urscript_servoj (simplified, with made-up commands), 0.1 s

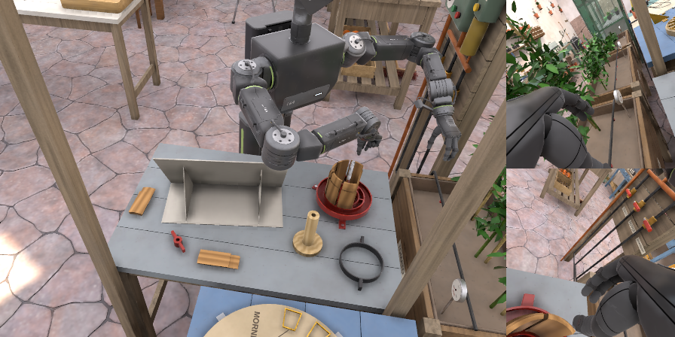R joints 84 18 -91 111 96 -55 -20, 340 101 973, -1 -2 -100, -34 94 -2, 23, tips 12 21 105, 20 58 105, 5 57 105, -9 33 55, -18 33 49. L joints 56 81 -60 123 65 -42 40, 501 274 1016, 17 -24 -96, -96 19 -22, 69, tips 13 1 105, 20 -80 106, 6 -80 105, -9 -34 55, -18 -33 50. Torso joints 734. Base. Camera 1001 -757 1837, -61 39 -69, 51 86 3
right: servoj([1.4640, 0.3086, -1.5957, 1.9310, 1.6712, -0.9603, -0.3558])
right: rq_move(181)
right: set_thumb([0.012, 0.021, 0.105])
right: set_index([0.020, 0.058, 0.105])
right: set_middle([0.005, 0.057, 0.105])
right: set_ring([-0.009, 0.033, 0.055])
right: set_little([-0.018, 0.033, 0.049])
left: servoj([0.9843, 1.4185, -1.0449, 2.1398, 1.1305, -0.7338, 0.6971])
left: rq_move(37)
left: set_thumb([0.013, 0.001, 0.105])
left: set_index([0.020, -0.080, 0.106])
left: set_middle([0.006, -0.080, 0.105])
left: set_ring([-0.009, -0.034, 0.055])
left: set_little([-0.018, -0.033, 0.050])
set_torso([0.734])
set_base([0.000, 0.000, 0.0000])

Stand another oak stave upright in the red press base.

right: servoj([1.4676, 0.3096, -1.5892, 1.9334, 1.6751, -0.9655, -0.3533])
right: rq_move(180)
right: set_ring([-0.009, 0.034, 0.055])
left: servoj([1.0375, 1.4238, -1.0943, 2.1415, 1.1366, -0.7300, 0.7010])
left: set_thumb([0.013, 0.002, 0.105])
left: set_index([0.020, -0.081, 0.106])
left: set_middle([0.006, -0.081, 0.105])
set_torso([0.747])
set_base([0.000, 0.000, 0.0003])
